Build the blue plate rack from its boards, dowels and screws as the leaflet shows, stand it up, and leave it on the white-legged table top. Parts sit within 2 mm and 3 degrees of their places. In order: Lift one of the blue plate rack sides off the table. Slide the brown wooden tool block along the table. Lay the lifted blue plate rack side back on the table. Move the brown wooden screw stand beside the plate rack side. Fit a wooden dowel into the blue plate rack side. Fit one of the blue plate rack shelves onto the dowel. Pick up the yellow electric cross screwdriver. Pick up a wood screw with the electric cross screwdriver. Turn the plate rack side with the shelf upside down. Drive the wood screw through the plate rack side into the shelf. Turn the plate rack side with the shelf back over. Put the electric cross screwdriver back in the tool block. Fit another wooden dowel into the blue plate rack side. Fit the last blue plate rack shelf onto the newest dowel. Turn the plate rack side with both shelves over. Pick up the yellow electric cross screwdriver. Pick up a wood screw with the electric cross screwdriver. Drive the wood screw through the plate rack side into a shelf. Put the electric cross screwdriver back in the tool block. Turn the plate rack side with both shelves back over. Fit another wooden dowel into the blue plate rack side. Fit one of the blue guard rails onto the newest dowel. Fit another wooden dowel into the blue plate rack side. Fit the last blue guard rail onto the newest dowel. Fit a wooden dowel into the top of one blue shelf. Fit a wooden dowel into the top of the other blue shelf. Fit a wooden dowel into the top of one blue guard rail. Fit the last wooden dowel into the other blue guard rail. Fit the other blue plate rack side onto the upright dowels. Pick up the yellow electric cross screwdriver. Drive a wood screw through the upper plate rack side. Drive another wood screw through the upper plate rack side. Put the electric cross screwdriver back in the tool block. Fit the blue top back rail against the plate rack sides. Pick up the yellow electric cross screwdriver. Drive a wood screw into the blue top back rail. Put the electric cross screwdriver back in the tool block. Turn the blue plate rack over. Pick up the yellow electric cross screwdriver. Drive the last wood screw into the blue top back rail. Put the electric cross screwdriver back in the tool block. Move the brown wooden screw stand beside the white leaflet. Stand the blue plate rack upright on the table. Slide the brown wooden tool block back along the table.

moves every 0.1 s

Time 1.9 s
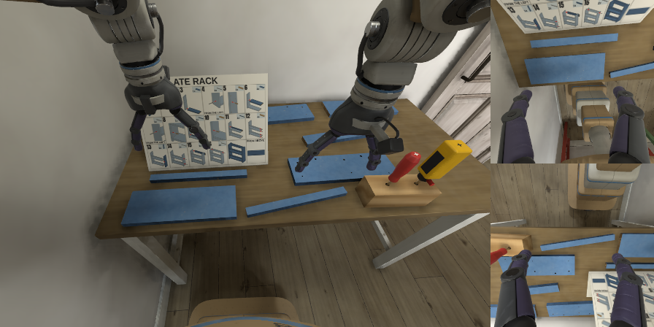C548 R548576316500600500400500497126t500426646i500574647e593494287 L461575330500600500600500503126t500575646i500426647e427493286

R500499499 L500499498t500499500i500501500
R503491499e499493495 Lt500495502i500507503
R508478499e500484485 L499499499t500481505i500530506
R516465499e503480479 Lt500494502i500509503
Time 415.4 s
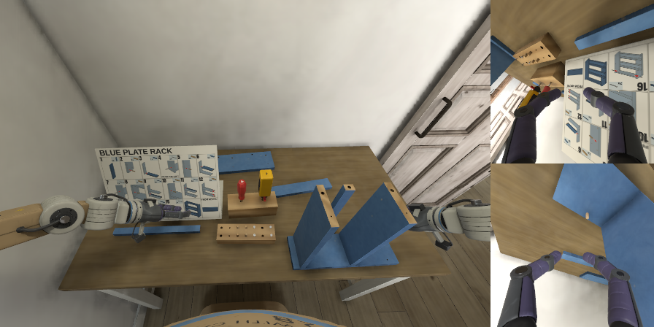C548 R613647324482586548413509451034t500474646i500525646e642550250 L447650330558572538423534554035t500526646i500475646e376570267

L469497477508535522500
L465496475507535521500
L461494473506536520500
L457491471504537519500
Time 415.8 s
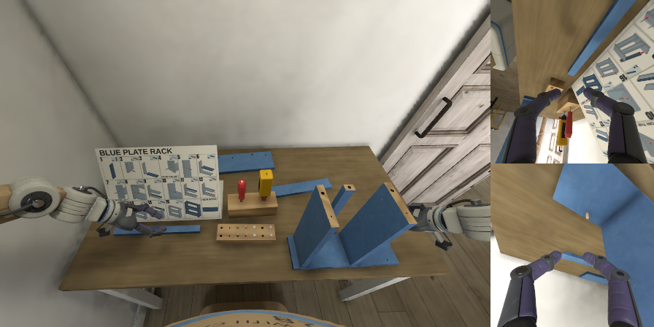C548 R613647324482586548413509451034t500474646i500525646e642550250 L434649320550584521450508586035t500526646i500475646e372559267

L456489471502536518500
L460488474500531515500
L468489479499524510500
L481493487499515506500
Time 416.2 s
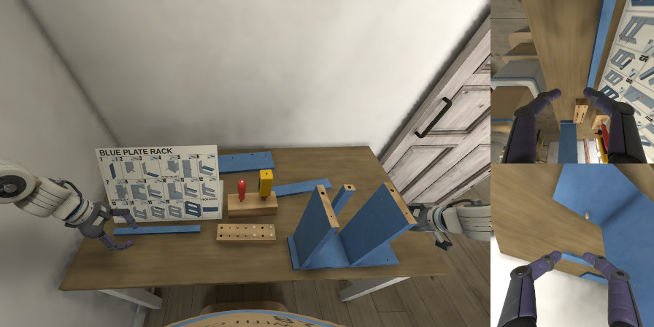C548 R613647324482586548413509451034t500474646i500525646e642550250 L416645309535594502495500600035t500526646i500475646e369551266

L493497494
hold
hold
hold
hold
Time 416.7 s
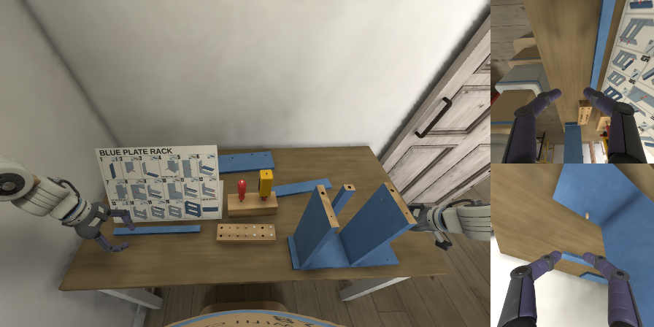C548 R613647324482586548413509451034t500474646i500525646e642550250 L415645308534594501497500600035t500526646i500475646e369550266

R499501499 L500501499
R499507499e499511501 L500507499e501515499
R500515499e499520500 L500516499e501527497
R500522499e499526500 L499522499e501532497
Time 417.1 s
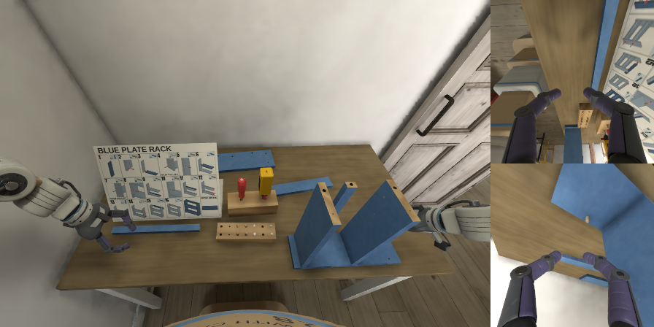C548 R613649324482586547413509451034t500474646i500525646e641550250 L415646308534594501497500600035t500526646i500475646e369552265

R499523499e499527499 L500522499e501532498
R499521499e499527498 L500521499e501531498
R500518499e500525498 L500519499e501529498
R500517499e500524498 L499518499e501529498
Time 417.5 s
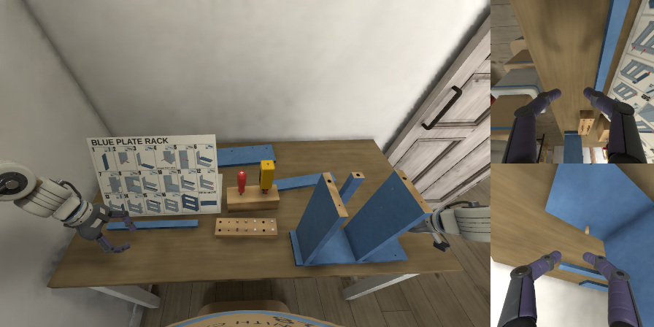C548 R613649324482586548413509451034t500474646i500525646e641552249 L415646308534594501497500600035t500526646i500475646e369556264

R500513499e501522497 L500514499e500527497
Re500514497 Le500517498
hold
hold
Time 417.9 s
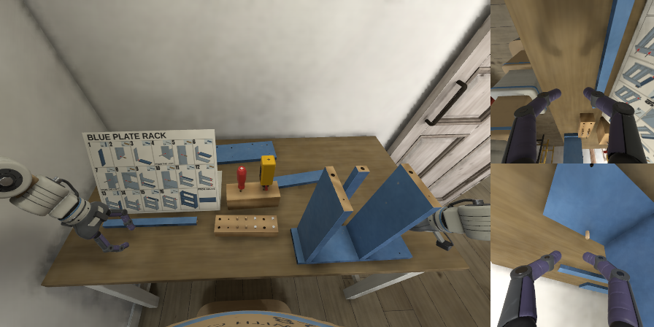C548 R613647324482586548413509451034t500474646i500525646e642553248 L415644308534594501497500600035t500526646i500475646e369559262

hold
hold
L500507519
L500515538
L502518547
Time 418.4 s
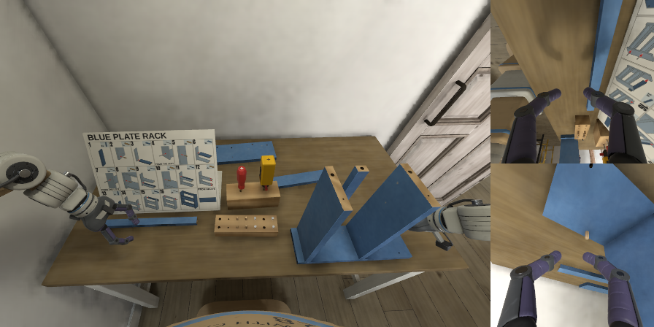C548 R613647324482586548413509451034t500474646i500525646e642553248 L415647314535594501497500600035t500526646i500475646e374561270

L502516544
L501509528
hold
hold
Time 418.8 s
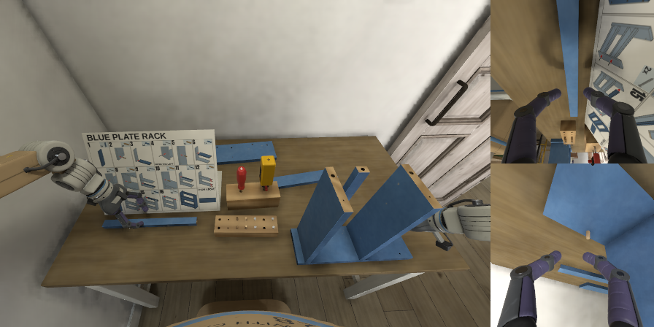C548 R613647323482586548413509451034t500474646i500525646e641553247 L416652328535594500497501600035t500526646i500475646e383563279

hold
hold
hold
L500499500
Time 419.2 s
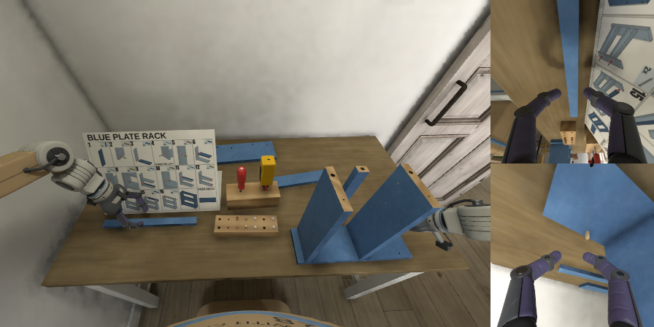C548 R613647324482586548413509451034t500474646i500525646e642553248 L416653328534594501497500600035t500526646i500475646e384563279

L500500500
hold
hold
hold
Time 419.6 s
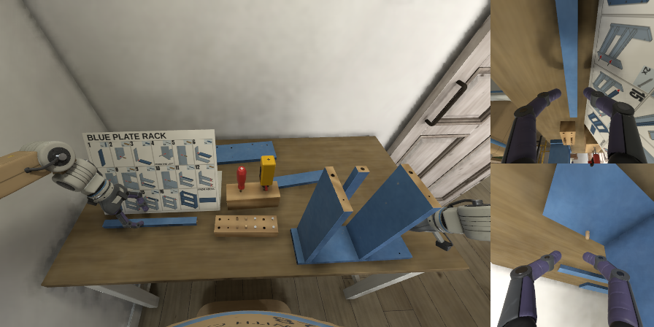C548 R613647324482586548413509451034t500474646i500525646e642553248 L416653328534594501497500600035t500526646i500475646e384563280

L504509498
L508519497
L507521497
L503517498
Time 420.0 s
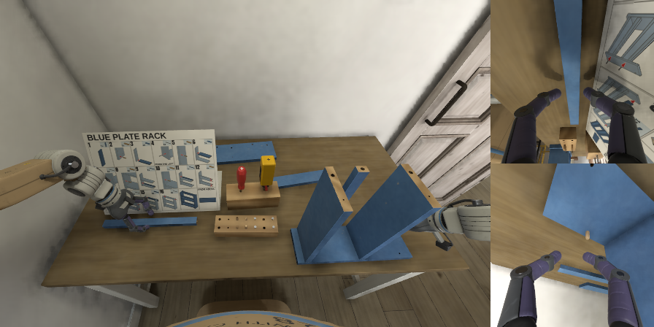C548 R613647324482586548413509451034t500474646i500525646e642553248 L418660328534594501497501600035t500526646i500475646e387567280

L501514498
L500512499
L500507499
L499501499501500500500
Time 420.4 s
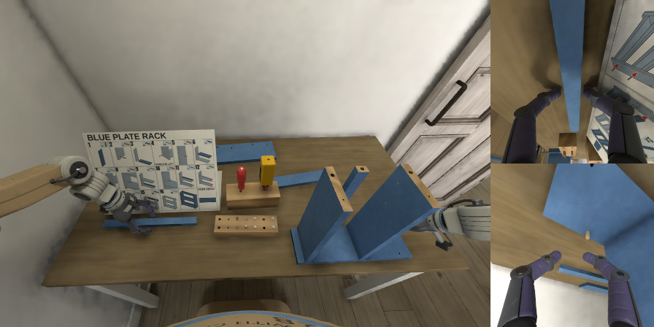C548 R613647324482586548413509451034t500474646i500525646e641553248 L419664328534594501497500600035t500526646i500474646e390570281

R499499499
hold
Lt500496500i500504500
hold
Lt500495500
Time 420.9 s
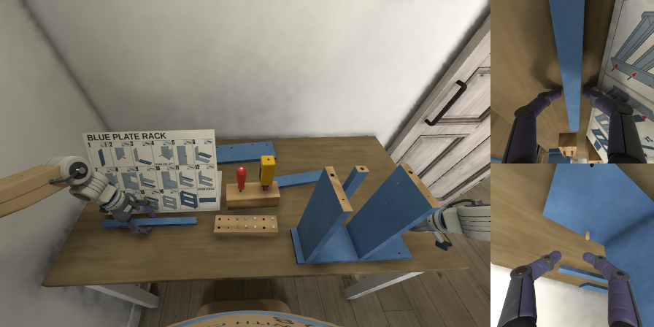C548 R613647324482586548413509451034t500474646i500525646e641553248 L418664328534594502497500600031t500524646i500476646e389570281

Lt500495500i500504500
Lt500495500i500504500
Lt500495500i500504500
Lt500495500i500504500
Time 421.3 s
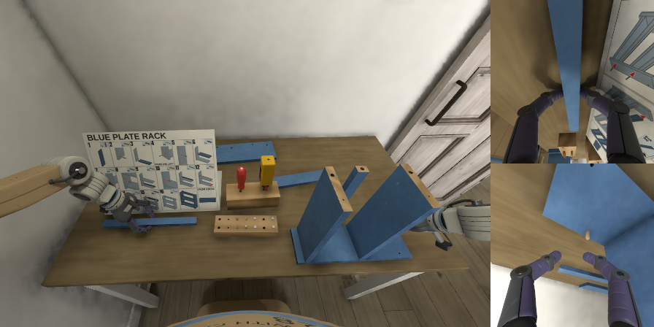C548 R613647324482586548413509451034t500474646i500525646e641553248 L418664328534594502497499600023t500520646i500480646e389570281

Lt500494500i500499500
Lt500492497i500510497
Lt500479489i500531485
Lt500468481i500547470
Lt500465478i500549464
Li500549465
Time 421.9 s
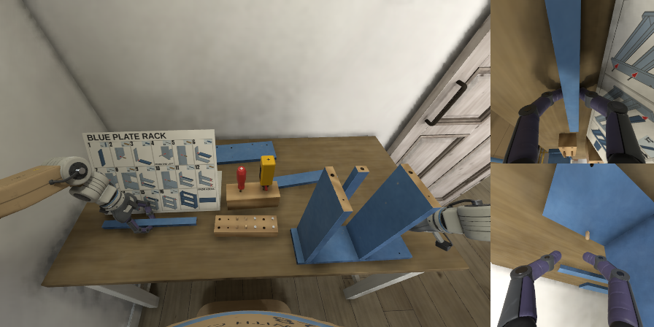C548 R613647324482586548413509451034t500474646i500525646e641553248 L418665328534594502497499600018t500516645i500481645e389570281

hold
Li500549466
Lt500467480
hold
L499498498
L499492498
L500485498t500469482i500547468
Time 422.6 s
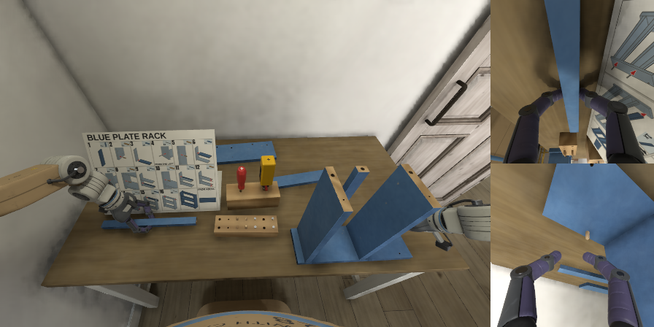C548 R613647323482586548413509451034t500474646i500525646e642553247 L418663328534594501497500600018t500516645i500481646e389569281

L500481499t500474486i500541475
L500482499t500479490i500534482
L499488499t500481492i500531485
Lt500478489i500536481
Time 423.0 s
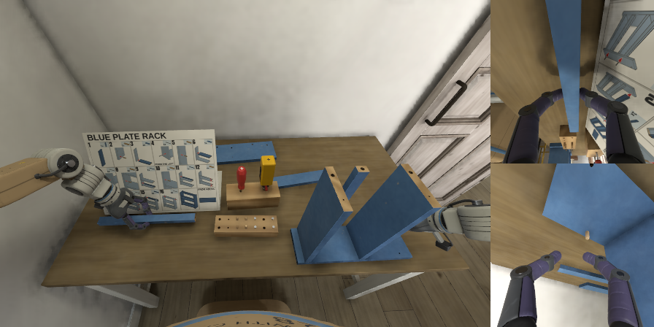C548 R613647324482586548413509451034t500474646i500525646e642553248 L419657328534594502497499600019t500516645i500481646e385566280

Lt500474486i500540476
Lt500470483i500544472
Lt500467480i500547467
Lt500466479i500549465
L500498498
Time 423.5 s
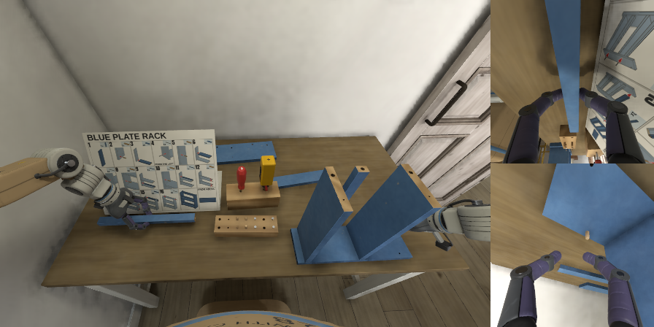C548 R613647323482586548413509451034t500474646i500525646e642553248 L418657328534594501497500600018t500516645i500481646e385566280

hold
hold
hold
L496486506504500500500
L492472514508500501500
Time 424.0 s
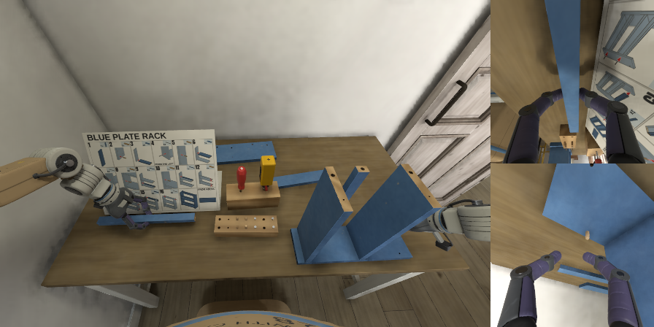C548 R613647323482586548413509451034t500474646i500525646e642553247 L418655329534594503497497600018t500516645i500481646e384565279

L489461519510499501500
L488455522511499501500
L488451523511499501500
L488449523511499502500
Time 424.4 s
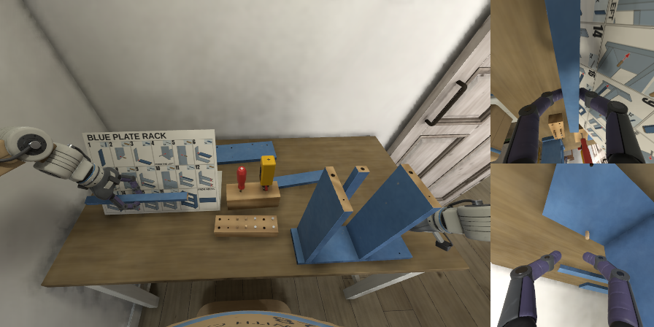C548 R613647323482586548413509451034t500474646i500525646e642553248 L413637339532593519496482598018t500516645i500481646e377557275

L489449523511499502500
L489450522511499502500
L489450522511500502500
L489450522511500502500
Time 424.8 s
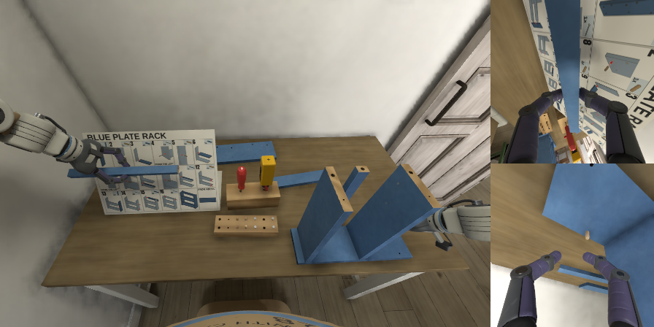C548 R613647324482586548413509451034t500474646i500525646e642553248 L409618348529590533495467594018t500516645i500481646e374549274

L488451523511499502500
L487451523512498502500
L487453525513499503500
L486455528514499503500
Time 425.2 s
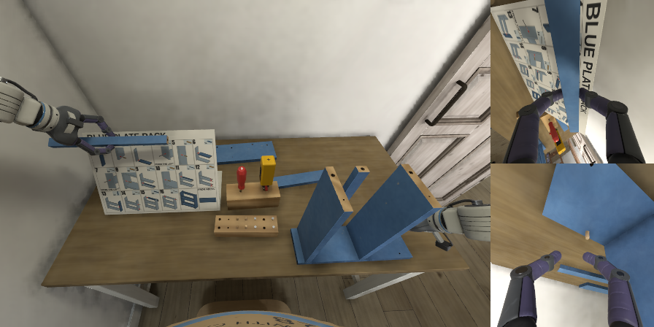C548 R613647324482586548413509451034t500474646i500525646e642553248 L403595361525583550496449586018t500516645i500481646e373542274

L484461533516498504500
L483468536517497505500
L483484534517497505500
L485498529515498504500
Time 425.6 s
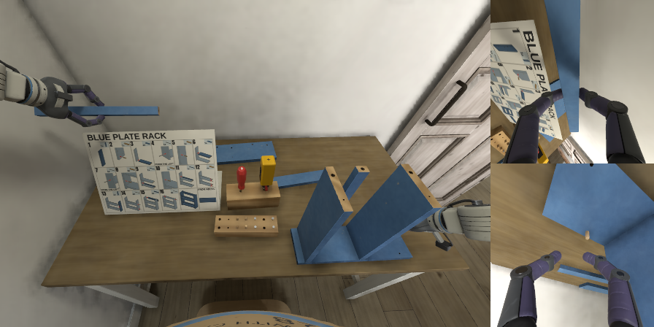C548 R613647324482586548413509451034t500474646i500525646e642553248 L396582376518570569497431572018t500516645i500481646e374540275

L490503516509499503500
L496501504504499501500
Lt500467480i500549464
hold
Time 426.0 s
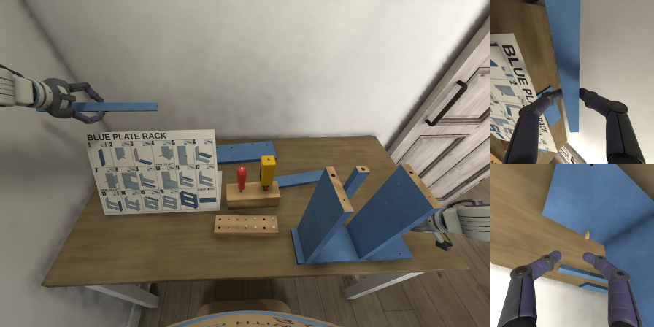C548 R613647323482586548413509451034t500474646i500525646e642553247 L393583381516565574498425566018t500516645i500481645e374543275

B500499500
B499496498
B498490496
B497483493
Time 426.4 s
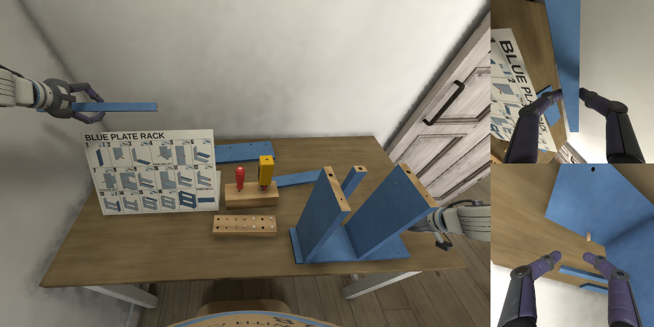C548 R614647323482586548413509451034t500474646i500525646e643553247 L393583381516565574498425566018t500516645i500481645e375543274

B495476490
B493470488
B491463485
B490457482
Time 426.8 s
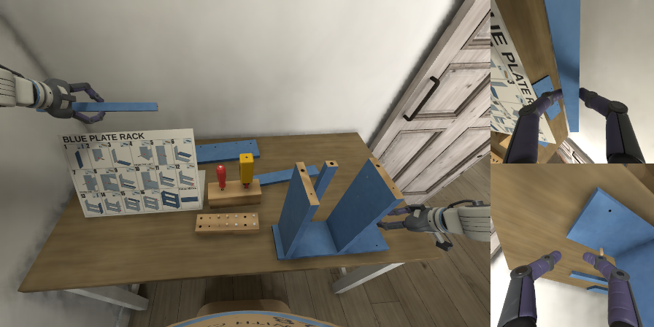C548 R614647323482586548413509451034t500474646i500525646e645553246 L393583381516565574498425566018t500516645i500481645e377543275

B490453480
B488447478
B487443477
B486440476
